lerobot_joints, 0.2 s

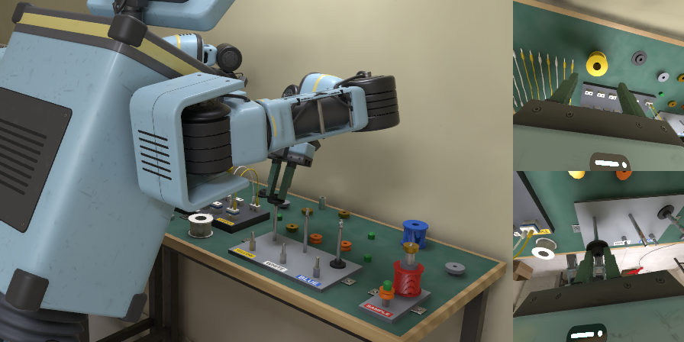R joints 124 20 -104 91 -63 91 -124, 436 -87 125, -41 -8 -91, 19 -98 0, 20. L joints 124 35 -98 68 96 -88 33, 628 276 160, 0 1 -100, 0 -100 -1, 72. Torso joints 396. Base. Camera -593 -968 605, 70 64 -30, 68 -73 3
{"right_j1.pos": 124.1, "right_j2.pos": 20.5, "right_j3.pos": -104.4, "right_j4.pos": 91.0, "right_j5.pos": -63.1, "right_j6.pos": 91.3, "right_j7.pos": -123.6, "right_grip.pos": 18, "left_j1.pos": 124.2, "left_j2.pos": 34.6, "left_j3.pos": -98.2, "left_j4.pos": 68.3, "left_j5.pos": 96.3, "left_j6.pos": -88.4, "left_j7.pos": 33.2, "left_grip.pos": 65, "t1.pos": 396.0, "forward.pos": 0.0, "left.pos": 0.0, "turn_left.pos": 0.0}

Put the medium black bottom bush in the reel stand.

{"right_j1.pos": 123.0, "right_j2.pos": 20.3, "right_j3.pos": -104.8, "right_j4.pos": 90.6, "right_j5.pos": -64.0, "right_j6.pos": 90.6, "right_j7.pos": -124.0, "right_grip.pos": 0, "left_j1.pos": 124.2, "left_j2.pos": 34.6, "left_j3.pos": -98.2, "left_j4.pos": 68.2, "left_j5.pos": 96.3, "left_j6.pos": -88.4, "left_j7.pos": 33.2, "left_grip.pos": 65, "t1.pos": 396.0, "forward.pos": -0.2, "left.pos": -0.1, "turn_left.pos": 0.0}
